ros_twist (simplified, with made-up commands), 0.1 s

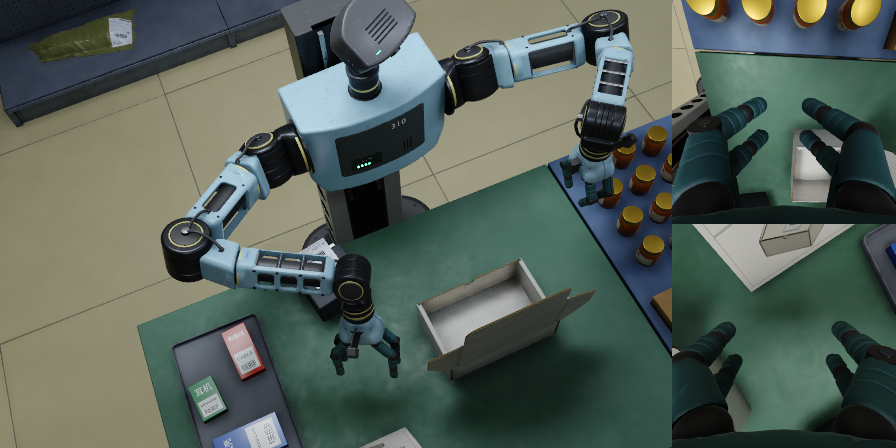R 498 -216 904, 38 -11 -92, -50 -86 -10, 89, tips 19 -53 131, 19 52 131, -19 52 131, -19 -53 131. L 379 324 980, 1 0 -100, 100 0 1, 32, tips 18 24 131, 19 -24 131, -19 -24 131, -19 25 131. Base. Camera 1022 -327 2368, -50 11 -86, 39 91 -12

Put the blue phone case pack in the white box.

right_twist: {linear: {x: 0.009, y: -0.289, z: -0.026}, angular: {x: 0.32, y: 0.26, z: -1.05}}
right_gripper: {position: 0.089}
right_thumb: {thumb_x: 0.000, thumb_y: 0.000, thumb_z: 0.000}
right_index: {index_x: 0.000, index_y: 0.000, index_z: 0.000}
right_middle: {middle_x: 0.000, middle_y: 0.000, middle_z: 0.000}
right_ring: {ring_x: 0.000, ring_y: 0.000, ring_z: 0.000}
left_twist: {linear: {x: 0.001, y: -0.003, z: 0.001}, angular: {x: 0.00, y: 0.00, z: 0.00}}
left_gripper: {position: 0.032}
left_thumb: {thumb_x: 0.000, thumb_y: 0.000, thumb_z: 0.000}
left_index: {index_x: 0.000, index_y: 0.000, index_z: 0.000}
left_middle: {middle_x: 0.000, middle_y: 0.000, middle_z: 0.000}
left_ring: {ring_x: 0.000, ring_y: 0.000, ring_z: 0.000}
cmd_vel: {linear: {x: 0.000, y: 0.000}, angular: {z: 0.00}}
